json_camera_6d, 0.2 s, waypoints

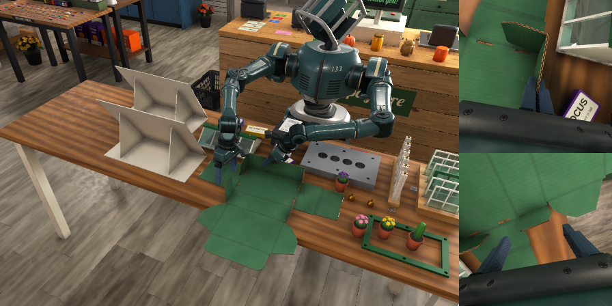R -13 79 1294, -4 85 52, -52 42 -74, 90. L 148 39 1422, -51 52 69, 40 -56 72, 3. Base. Camera 960, 0 -79 -62
{"right": {"position": [-0.013, 0.079, 1.294], "rotation": [0.852, 0.301, -0.429, -0.522, 0.423, -0.741], "gripper": 0.090}, "left": {"position": [0.148, 0.039, 1.422], "rotation": [-0.762, -0.643, -0.073, 0.403, -0.560, 0.724], "gripper": 0.003}, "base": [0.000, 0.000, 0.000]}

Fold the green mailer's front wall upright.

{"right": {"position": [-0.015, 0.112, 1.314], "rotation": [0.885, 0.267, -0.381, -0.464, 0.445, -0.766], "gripper": 0.090}, "left": {"position": [0.148, 0.043, 1.425], "rotation": [-0.766, -0.638, -0.075, 0.404, -0.569, 0.717], "gripper": 0.000}, "base": [0.000, 0.000, 0.000]}
